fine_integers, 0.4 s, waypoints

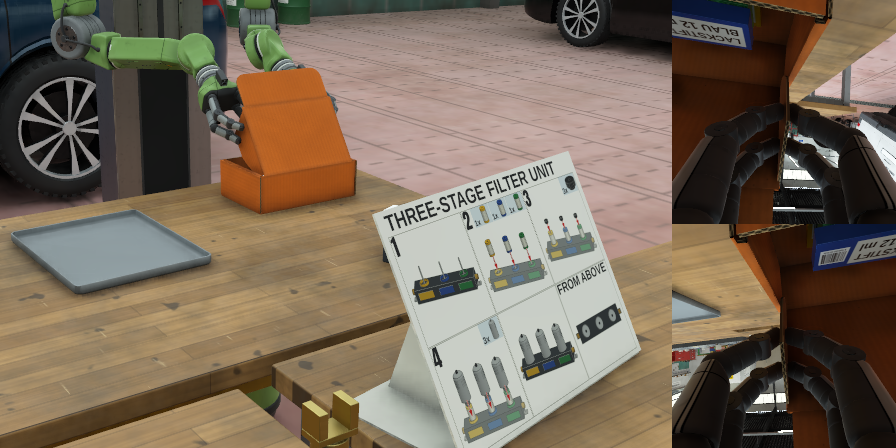R 482 -104 151, 87 -7 -50, 13 99 8, 0, tips 18 -7 146, 18 7 146, -18 8 146, -18 -5 145. L 481 111 149, 86 7 -50, -12 99 -7, 0, tips 18 7 147, 18 -6 146, -18 -9 146, -18 4 146. Base. Camera 2052 -1069 602, -75 58 -33, 60 80 3
48215,-10439,15063,1815,20813,25,0,1833,-651,14615,1842,652,14579,-1842,810,14611,-1842,-530,14538,48107,11085,14871,-1644,20872,-37,0,1836,728,14657,1842,-568,14642,-1842,-887,14620,-1842,448,14600,0,0,0

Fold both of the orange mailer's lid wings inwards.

46559,-10680,11460,564,17606,117,0,1843,947,13748,1842,-1450,13350,-1842,-1459,13352,-1842,1302,13515,46425,11296,11357,-491,17627,-88,0,1852,-976,13763,1842,1716,13353,-1842,1306,13497,-1842,-1571,13420,1,5,1
